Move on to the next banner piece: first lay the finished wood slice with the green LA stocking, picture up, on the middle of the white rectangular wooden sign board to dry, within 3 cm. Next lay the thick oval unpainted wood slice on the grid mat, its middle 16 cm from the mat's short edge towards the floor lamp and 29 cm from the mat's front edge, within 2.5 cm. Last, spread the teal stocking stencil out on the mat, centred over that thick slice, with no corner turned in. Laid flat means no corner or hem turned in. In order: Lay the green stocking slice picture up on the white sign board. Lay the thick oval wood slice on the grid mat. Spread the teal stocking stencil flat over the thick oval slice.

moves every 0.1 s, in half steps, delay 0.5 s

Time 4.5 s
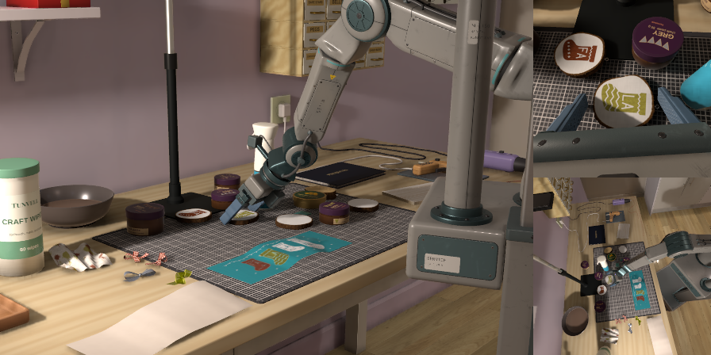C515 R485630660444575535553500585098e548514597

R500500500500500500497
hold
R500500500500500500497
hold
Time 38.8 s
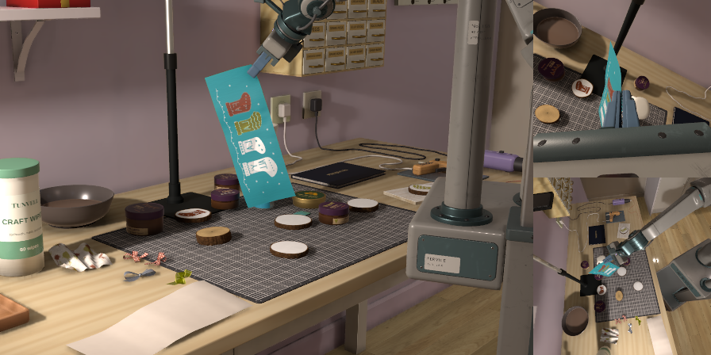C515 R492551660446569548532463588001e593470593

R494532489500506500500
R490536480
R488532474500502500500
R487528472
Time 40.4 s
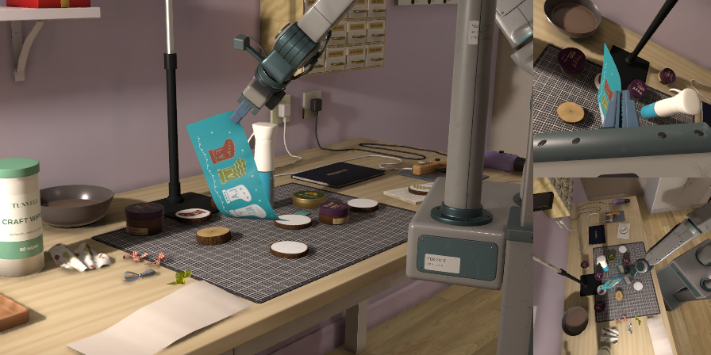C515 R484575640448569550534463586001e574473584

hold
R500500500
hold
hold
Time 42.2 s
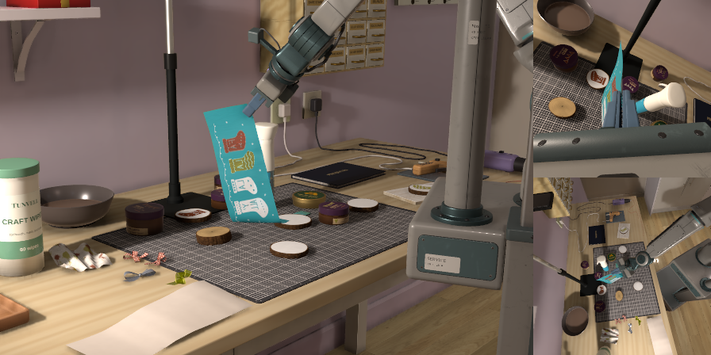C515 R492568647448569550534463587001e579471584

R496466518500512500500
R486478516500522500500
R482490509500522500500
R487494505500516500500
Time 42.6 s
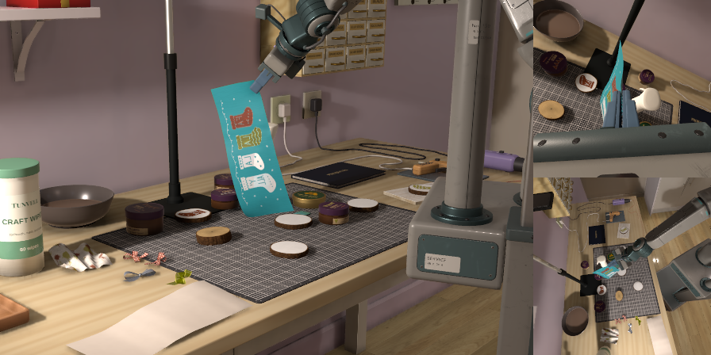C515 R494557655448569551535463586001e585468584

hold
hold
hold
hold
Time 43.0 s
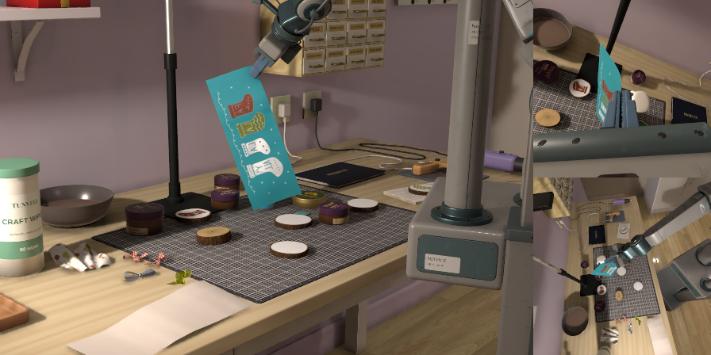C515 R493551658454569556543463582001e587468586

hold
R500500500
hold
hold
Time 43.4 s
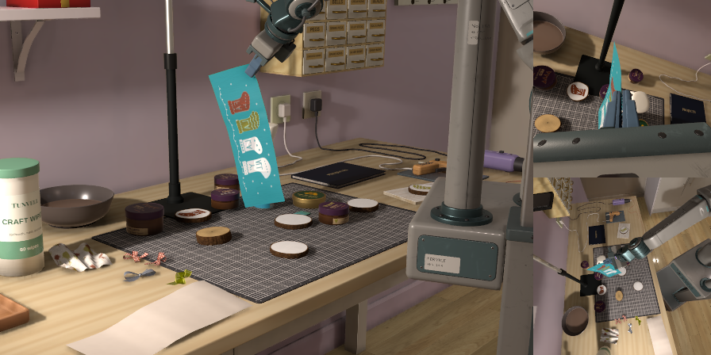C515 R492551659457569558547463580001e585469586

hold
hold
hold
hold
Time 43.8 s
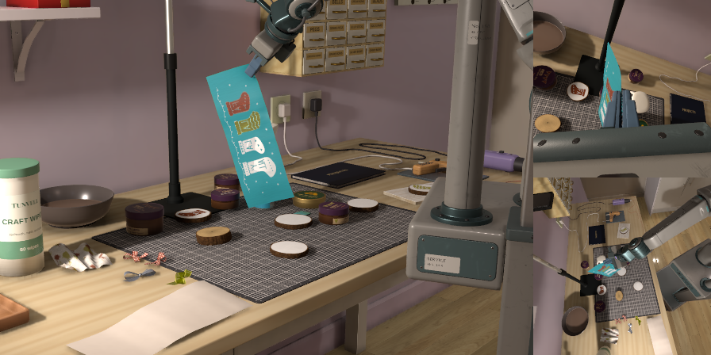C515 R492551659457569558547463580001e585469586

hold
hold
hold
hold
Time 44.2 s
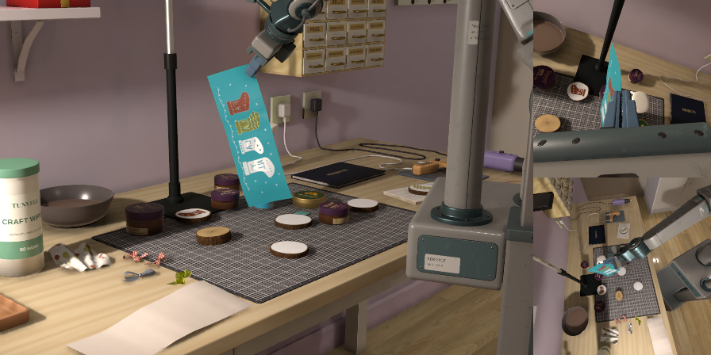C515 R492551659457569558547463580001e585469586

hold
hold
hold
hold
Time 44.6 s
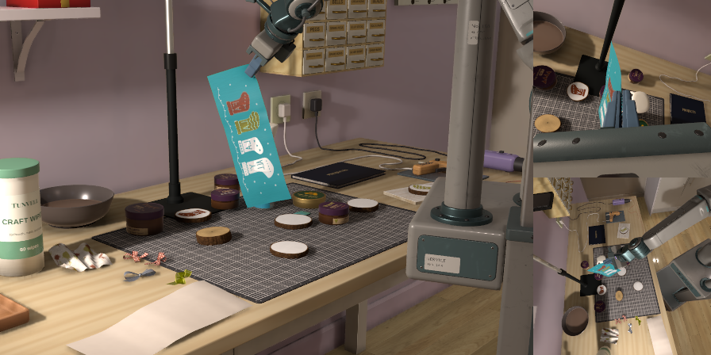C515 R492551659457569558547463580001e585469586

hold
R492516498
R484532497
R479536488
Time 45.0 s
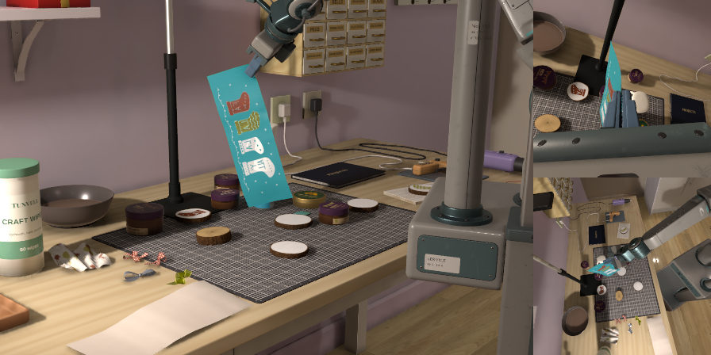C515 R492551659457569558547463580001e585469586

R481532478
R485530471
R485530471
R485530471
R486530469
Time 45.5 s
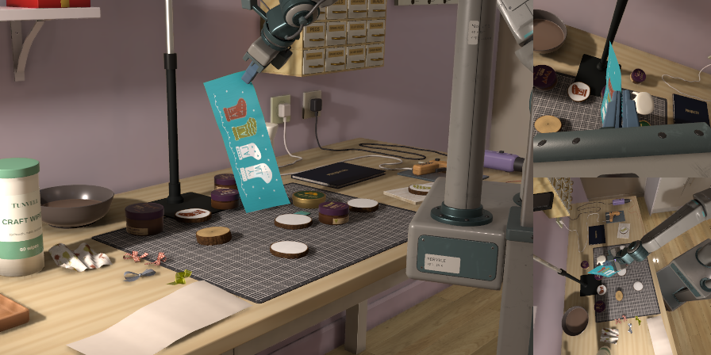C515 R489555658457569558547463580001e582470586

R488536464
R487544457
R486556445
R486570434
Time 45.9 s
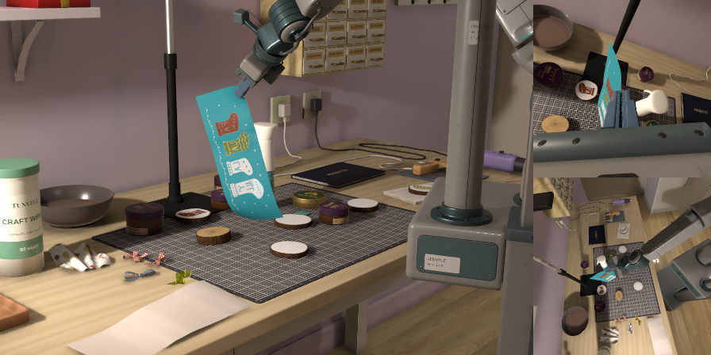C515 R486562652457569558547463580001e577472584

R486574430
R485570432
R489554447
R493536464
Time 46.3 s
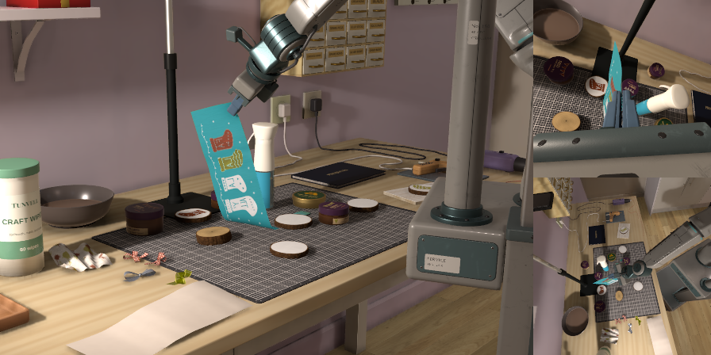C515 R483571644457569558547463580001e571474581

R498518481
hold
hold
hold
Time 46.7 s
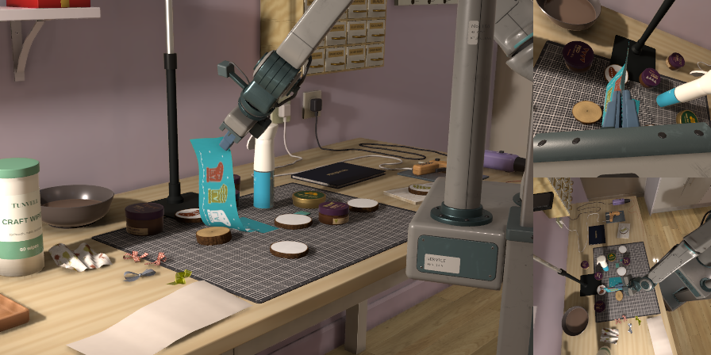C515 R480586629457569558547462580001e563479579

hold
R506486516
R512470532
R520452551
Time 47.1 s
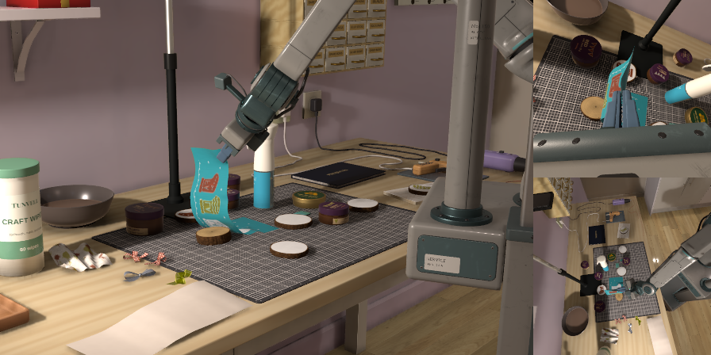C515 R479589626457569558547463580001e560481579

R525438565e536470499
R528430572e539468496
R530426573
R530420569
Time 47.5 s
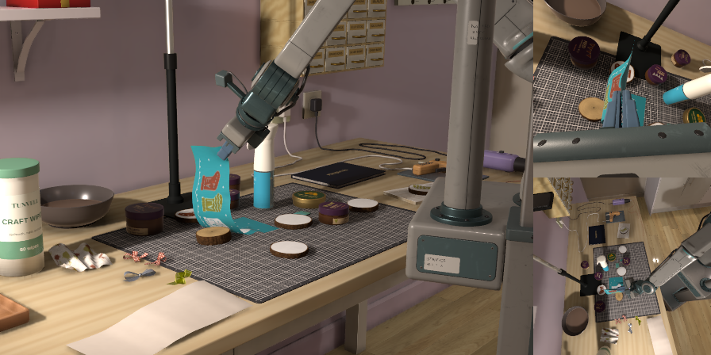C515 R480587628457569558547462580001e561481579

R531416563
R530414554
R530420545500502500500
R534446527500504500500
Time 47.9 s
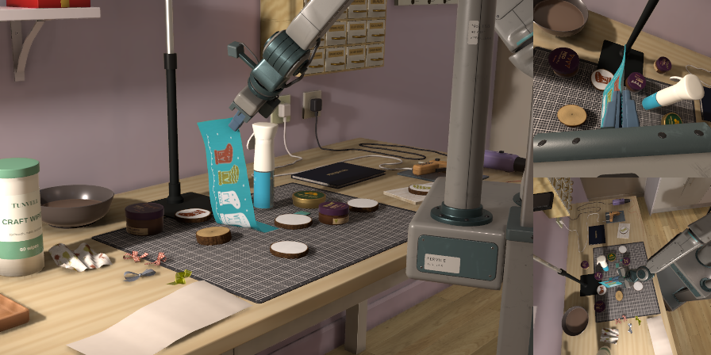C515 R485574642457569558547463580001e568475579

R535476510500506500500
R522494501
hold
R502502501500502500500
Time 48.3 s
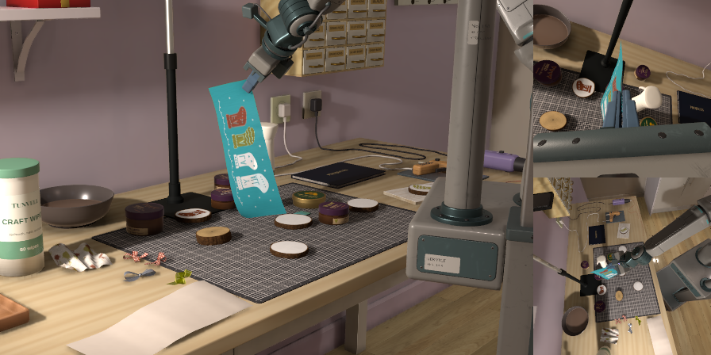C515 R491556655457569558548463580001e579469581

hold
hold
hold
hold
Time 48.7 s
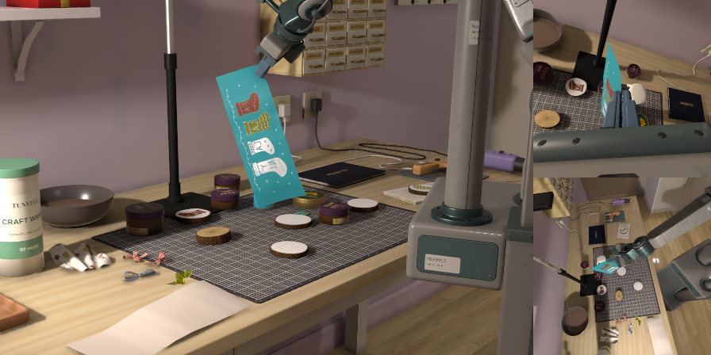C515 R497551657458569559550463578001e586466581

hold
hold
hold
hold
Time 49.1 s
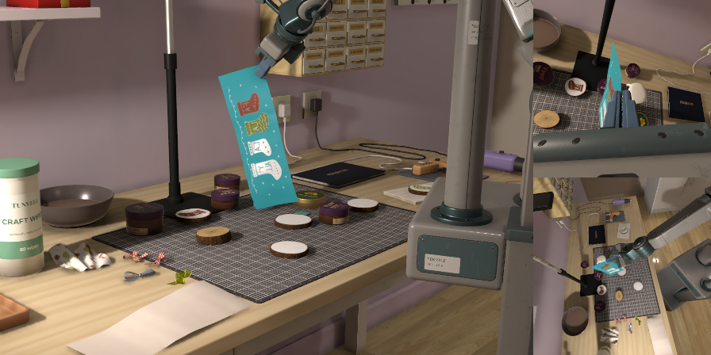C515 R497551657459569559551463578001e585466581

hold
R498508499500504500500
R495516496500508500500
R492520494500510500500
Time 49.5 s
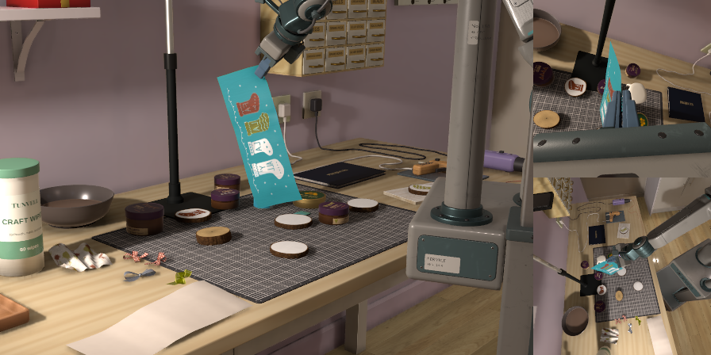C515 R497551657459569559551463578001e585466581

R493520490500510500500
R492524483
R487528476500502500500
R485528471
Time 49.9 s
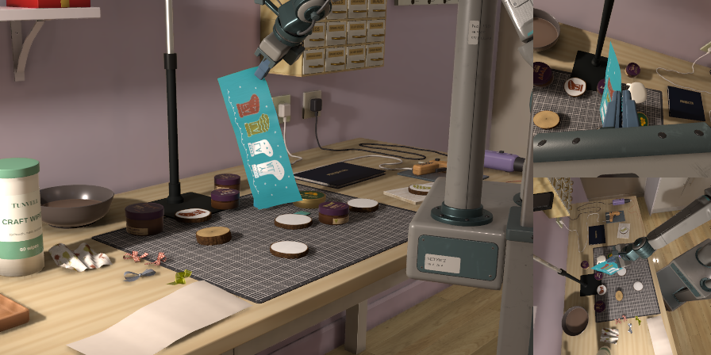C515 R497552657460569560552463577001e585466581

R485530471
R486530469
R486530469
R485534466
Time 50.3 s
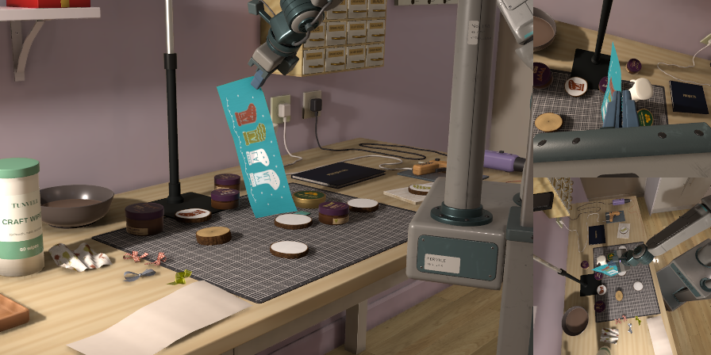C515 R495557654463569562556463574001e580468580

R481544460
R474560446
R469570437
R468572435
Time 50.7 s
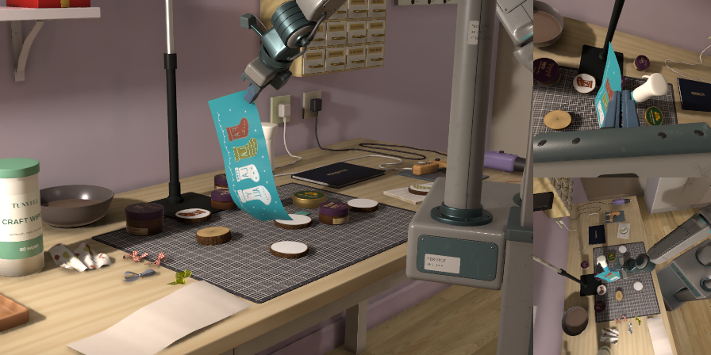C515 R491564648463569562556463574001e575470578

R471568438e450534484
R476552452
R485536466
R494516484
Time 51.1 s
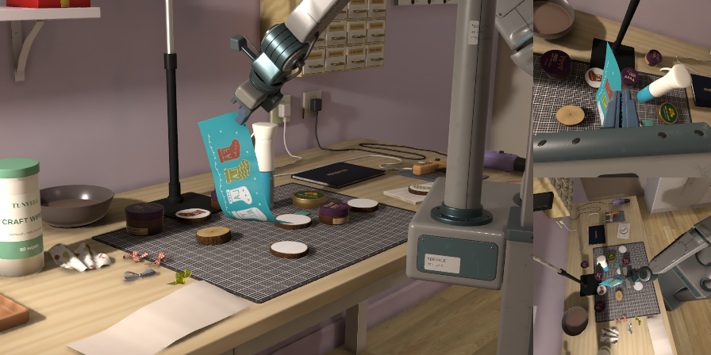C515 R487575638463569562556463574001e569473576

hold
hold
hold
hold
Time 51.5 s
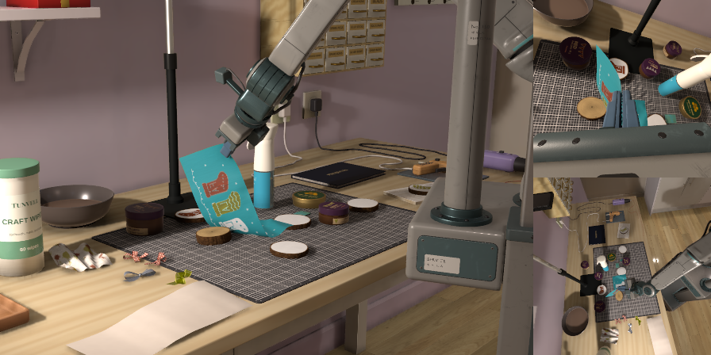C515 R481588626463569563556463574001e559480573

R500500500
hold
hold
hold
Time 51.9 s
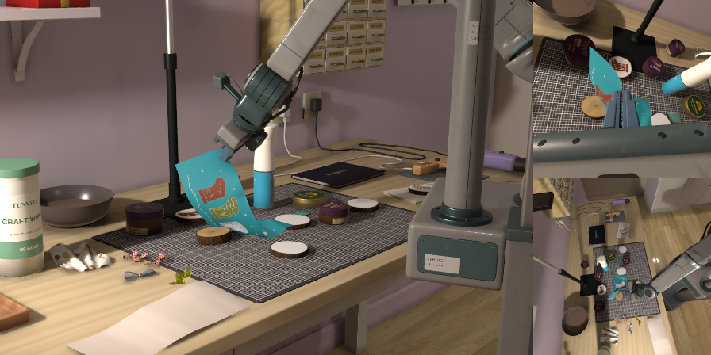C515 R480589625463569562556463574001e557481573

R508488510
R518474524
R530458540
R537448553
R543438560
R546434563
R545430560
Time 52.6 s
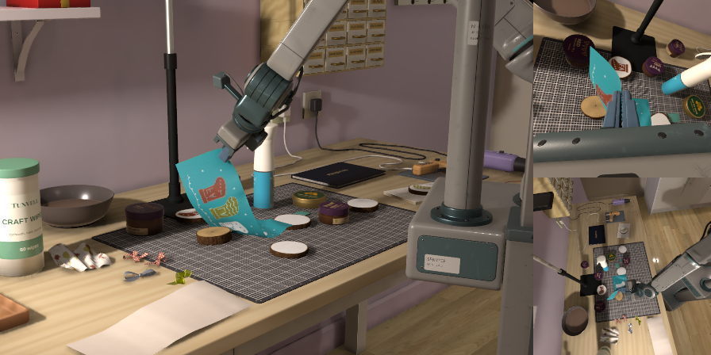C515 R481587626463569562556463574001e559479573

R539428558
R533422553
R526420549500502500500
R503430550
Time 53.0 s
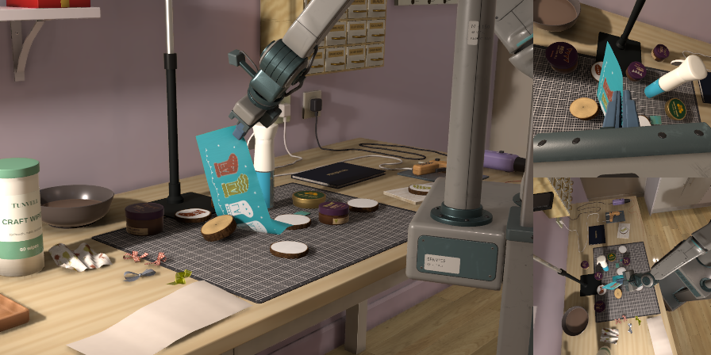C515 R489576638463569562556463574001e570472575

R483450552500504500500
R470476541
R472494527502502501500
R483500512
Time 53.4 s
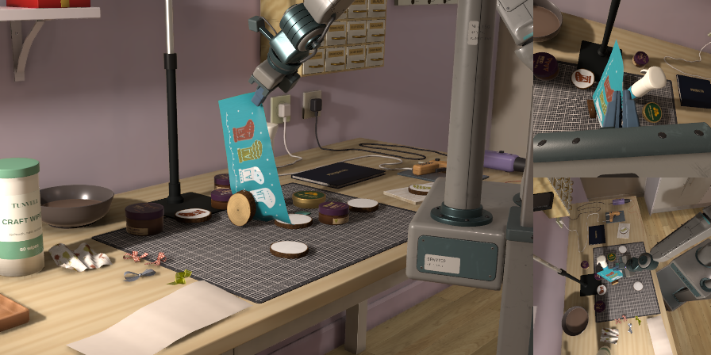C515 R496562649463569562556463574001e578467576

R494500504
R500498500500500500500
hold
R500500500
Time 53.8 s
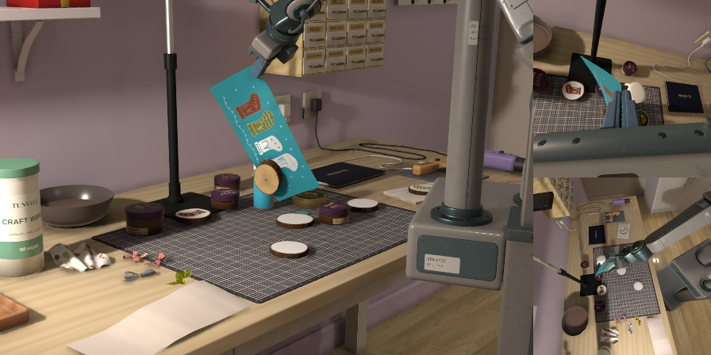C515 R494551659465570563558464573001e581468581

hold
hold
hold
hold
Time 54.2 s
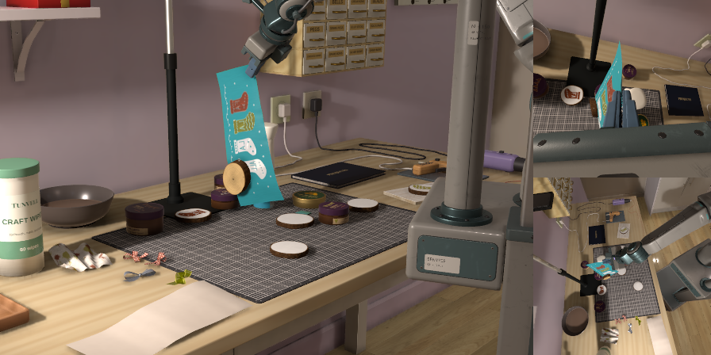C515 R492551661465569563558463572001e580470582

hold
hold
hold
hold
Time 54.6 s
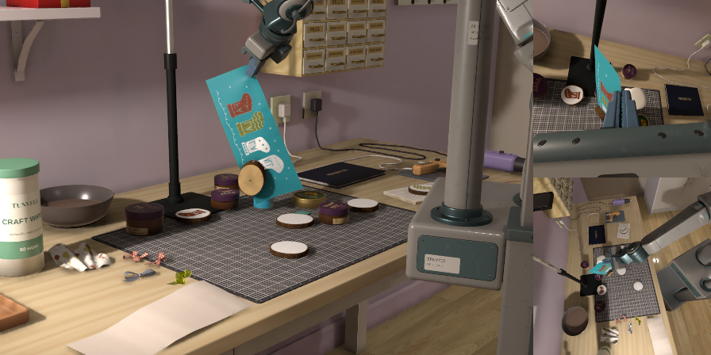C515 R492551661465569563558463572001e580470582

hold
hold
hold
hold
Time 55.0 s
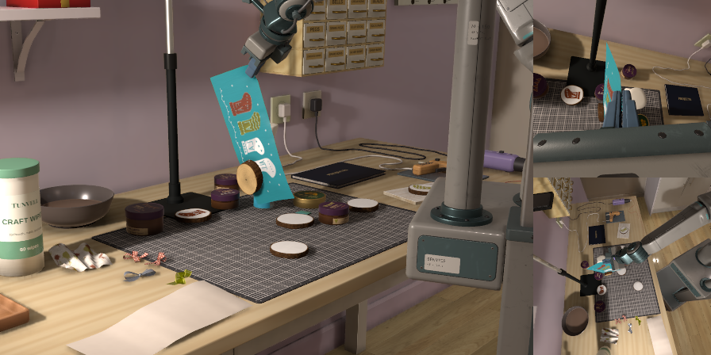C515 R492551661465569563558463572001e580470582

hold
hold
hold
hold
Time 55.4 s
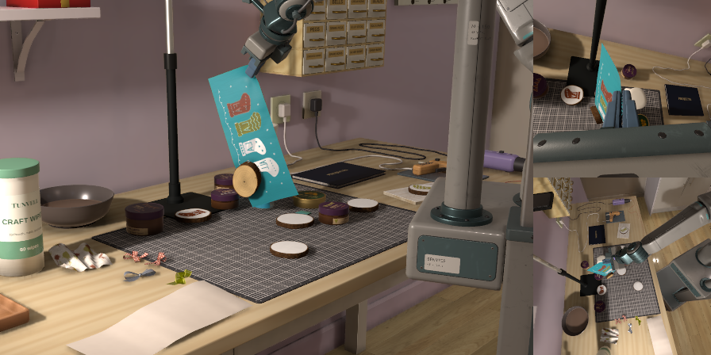C515 R492551661465569563558463572001e580470582

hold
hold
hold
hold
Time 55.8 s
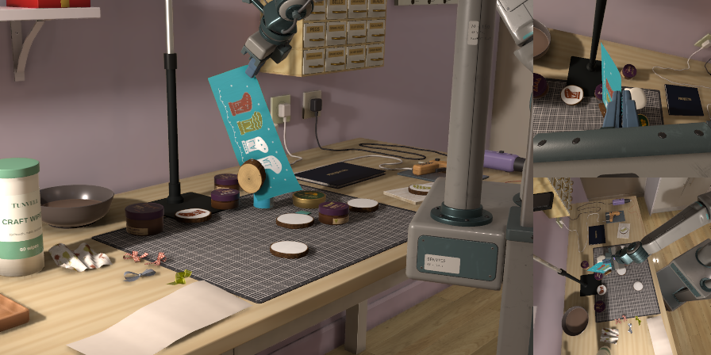C515 R492551661465569563558463572001e580470582

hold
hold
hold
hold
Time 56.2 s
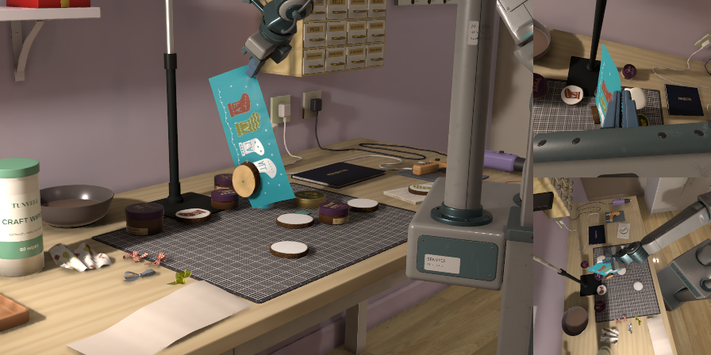C515 R492551661465569563558463572001e580470582

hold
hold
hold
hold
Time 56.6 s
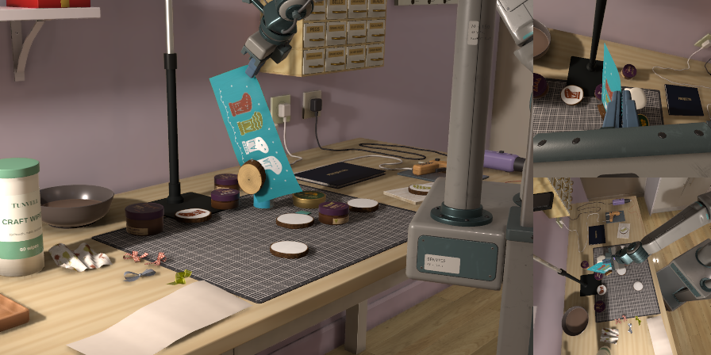C515 R492551661465569563558463572001e580470582

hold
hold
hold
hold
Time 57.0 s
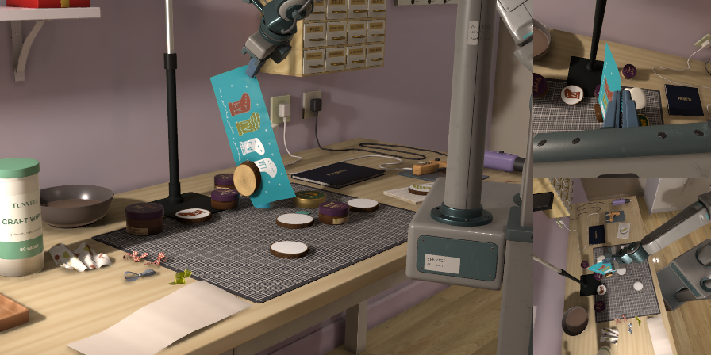C515 R492551661465569563558463572001e580470582

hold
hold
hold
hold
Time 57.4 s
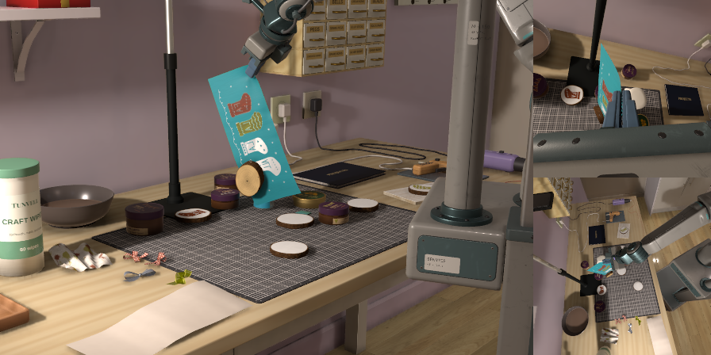C515 R492551661465569563558463572001e580470582

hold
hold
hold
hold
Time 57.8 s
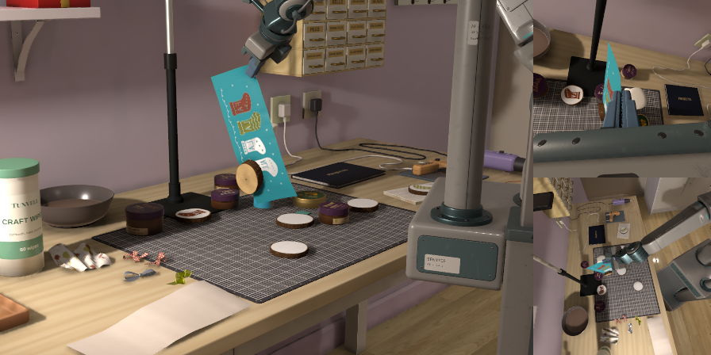C515 R492551661465569563558463572001e580470582

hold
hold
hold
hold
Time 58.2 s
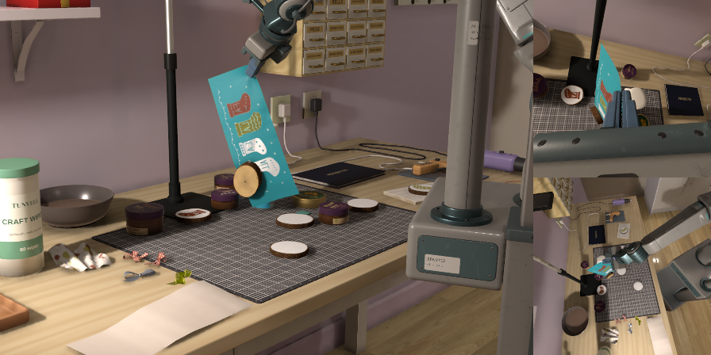C515 R492551661465569563558463572001e580470582

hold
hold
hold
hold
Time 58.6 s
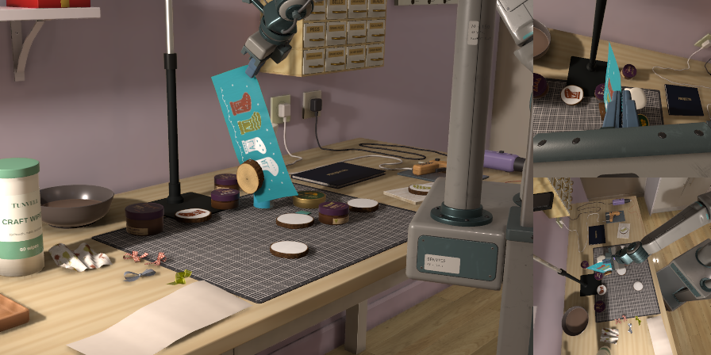C515 R492551661465569563558463572001e580470582

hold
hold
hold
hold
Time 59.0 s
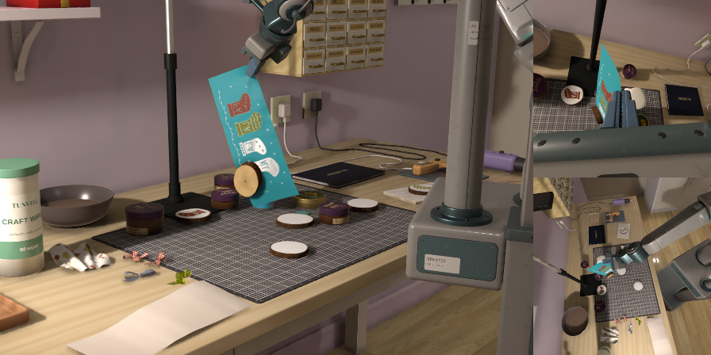C515 R492551661465569563558463572001e580470582

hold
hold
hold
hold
